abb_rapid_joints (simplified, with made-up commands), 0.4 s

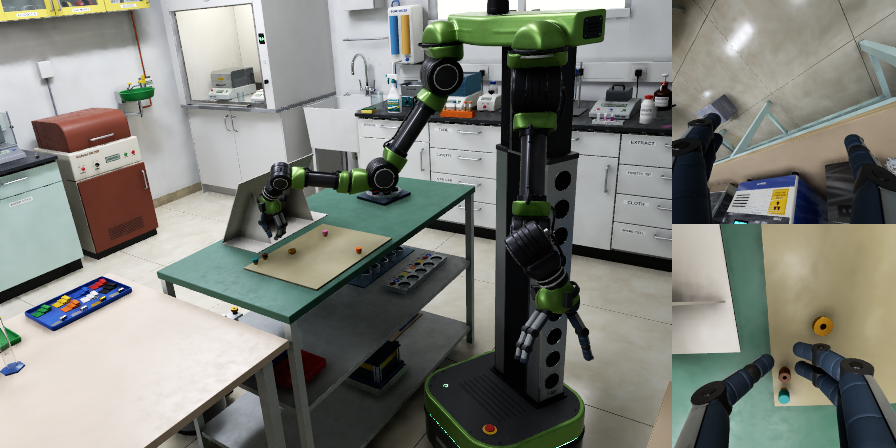R joints 17 29 74 -26 -72 -139, 652 -446 82, 0 0 -100, -54 84 0, 20, tips 0 -19 145, 12 18 146, -12 18 147. L joints 48 14 103 -37 -113 -69, 372 635 126, 25 28 -93, -95 23 -19, 126, tips 0 75 145, 12 -74 147, -12 -74 147. Torso joints 657. Base. Camera 1110 1389 848, -33 -87 -37, -92 39 -9
T_ROB_R: MoveAbsJ [17.4,29.0,73.5,-25.7,-71.6,-139.0], v10, fine, tool0;
T_ROB_R: g_MoveTo 20.3;
T_ROB_R: Set_thumb [0.0,-19.2,145.2];
T_ROB_R: Set_index [11.5,18.1,146.1];
T_ROB_R: Set_middle [-11.5,18.5,146.8];
T_ROB_L: MoveAbsJ [48.1,14.1,103.1,-36.9,-112.8,-69.4], v10, fine, tool0;
T_ROB_L: g_MoveTo 126.1;
T_ROB_L: Set_thumb [0.0,75.2,145.4];
T_ROB_L: Set_index [11.5,-74.1,146.5];
T_ROB_L: Set_middle [-11.5,-74.1,146.5];
Set_torso [657.3];
Set_base [0.0,0.0,0.0];

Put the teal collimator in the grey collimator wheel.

T_ROB_R: MoveAbsJ [11.8,42.5,47.2,-27.7,-59.7,-133.1], v300, fine, tool0;
T_ROB_R: g_MoveTo 20.8;
T_ROB_R: Set_thumb [0.0,-19.2,144.8];
T_ROB_R: Set_index [11.5,19.1,146.0];
T_ROB_R: Set_middle [-11.5,18.0,147.2];
T_ROB_L: MoveAbsJ [48.2,14.1,103.2,-36.8,-112.9,-69.4], v10, fine, tool0;
Set_base [0.0,-0.1,0.0];
